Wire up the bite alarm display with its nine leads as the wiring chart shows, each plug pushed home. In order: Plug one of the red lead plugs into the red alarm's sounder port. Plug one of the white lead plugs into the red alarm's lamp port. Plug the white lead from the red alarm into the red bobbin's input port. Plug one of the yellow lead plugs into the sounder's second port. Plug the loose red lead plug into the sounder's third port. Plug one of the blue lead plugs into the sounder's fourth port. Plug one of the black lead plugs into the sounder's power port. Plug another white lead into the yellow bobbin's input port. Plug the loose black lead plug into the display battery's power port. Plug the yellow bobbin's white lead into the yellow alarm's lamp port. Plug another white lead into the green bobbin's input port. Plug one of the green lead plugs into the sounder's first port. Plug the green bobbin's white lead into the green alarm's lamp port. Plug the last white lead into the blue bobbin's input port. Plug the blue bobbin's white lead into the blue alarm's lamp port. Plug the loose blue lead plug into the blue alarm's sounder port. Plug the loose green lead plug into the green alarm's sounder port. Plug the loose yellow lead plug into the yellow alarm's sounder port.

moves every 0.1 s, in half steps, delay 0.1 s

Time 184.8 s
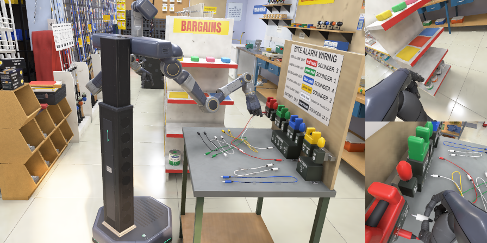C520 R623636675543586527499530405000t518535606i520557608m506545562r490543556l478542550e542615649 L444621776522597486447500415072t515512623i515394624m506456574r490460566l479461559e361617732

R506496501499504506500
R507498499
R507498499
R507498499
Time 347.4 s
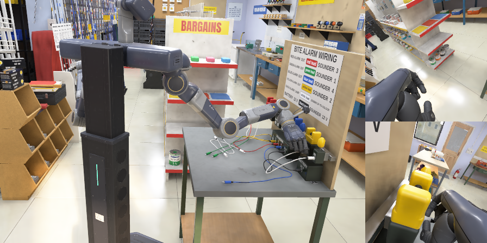C520 R637636544533591477494478403000t515536606i519556608m506545563r490543555l478542551e552614553 L392621684525597492471499404008t518469606i518436608m506457574r490460566l479461560e374632618

R519498502
Rt505518488
R519498502
hold
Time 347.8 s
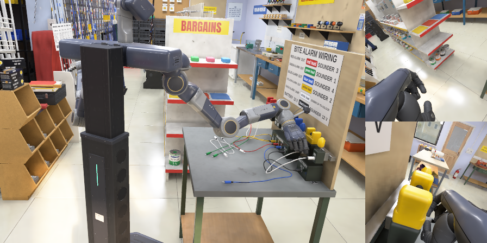C520 R638636544533591477493478403000t514536605i519556608m506545563r490543555l478542551e552613554 L392621684525597492471500404008t518469606i518436608m506457574r490460566l479461560e374632618

hold
hold
R509498500
R501498498
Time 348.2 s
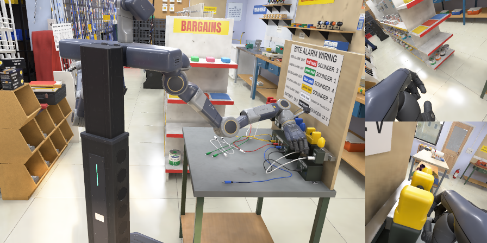C520 R638636544533591477493478403000t513536605i519556608m506545563r490543555l478542551e552613554 L392621684525597492471500404008t518469606i518436608m506457574r490460566l479461560e374632618

R499498497
hold
hold
hold
Rt502510495i501490494
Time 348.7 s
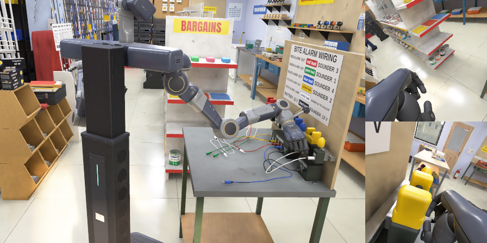C520 R638636544534591477494478403000t515536605i519556608m506545563r490543555l478542551e551614553 L393620684525597492471499404008t518469606i518436608m506457574r490460566l479461560e374632618

R501498498t499500500i500499500
Rt500499500i500501500
Rt501497500i501502500
Rt501496499i500503499
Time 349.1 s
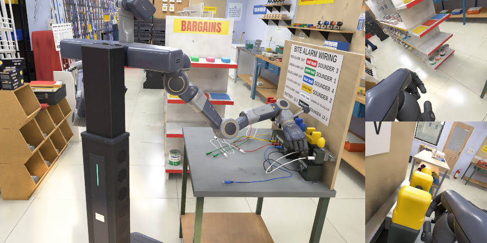C520 R638636544534591477494478403001t513535606i518557609m506545563r490543556l478542551e551614553 L393620684525597492471499404008t518469606i518436608m506457574r490460566l479461560e374632618

Rt502494500i500507499m500499503r500499502l500499501
R496496498t502496501i499506500m500499507r500496504l501497503
R492490498t502499501m500498507r500499505l501498505
R483480499i499500500m500500506r500499503
